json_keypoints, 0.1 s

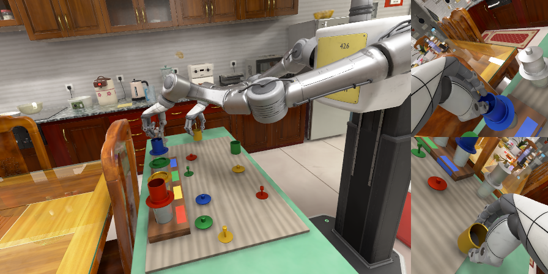R 599 -413 75, 0 0 -100, 96 29 0, 42, tips 14 21 134, 25 79 135, 7 78 135, -11 47 60. L 797 -178 179, 8 -3 -100, -92 39 -9, 11, tips 16 -38 134, 25 -65 135, 7 -64 135, -11 -44 71. Base. Camera 732 712 485, -14 -92 -37, -97 20 -11
{"right": {"points": [599.6, -412.4, 195.2, 569.6, -421.5, 75.3, 628.8, -403.6, 75.1], "thumb": [13.7, 20.7, 133.6], "index": [25.4, 79.1, 135.2], "middle": [6.5, 78.3, 135.3], "ring": [-10.6, 47.0, 60.2]}, "left": {"points": [786.6, -174.2, 299.0, 782.7, -172.0, 178.1, 810.8, -184.0, 180.9], "thumb": [16.4, -37.6, 134.0], "index": [25.5, -64.5, 135.5], "middle": [6.7, -64.4, 135.2], "ring": [-10.8, -43.5, 70.9]}, "base": [0.0, 0.0, 0.000]}

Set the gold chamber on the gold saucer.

{"right": {"points": [601.8, -408.0, 210.1, 579.1, -415.0, 90.2, 623.7, -401.3, 90.0], "thumb": [12.7, 31.8, 131.7], "index": [24.6, 72.5, 134.2], "middle": [6.6, 73.3, 134.0], "ring": [-10.6, 46.5, 60.1]}, "left": {"points": [784.5, -167.5, 308.1, 774.4, -162.8, 186.6, 814.9, -179.9, 190.6], "thumb": [15.4, -30.1, 133.9], "index": [25.4, -71.1, 135.3], "middle": [6.8, -71.0, 135.1], "ring": [-10.8, -43.7, 71.5]}, "base": [0.0, -0.1, 0.000]}
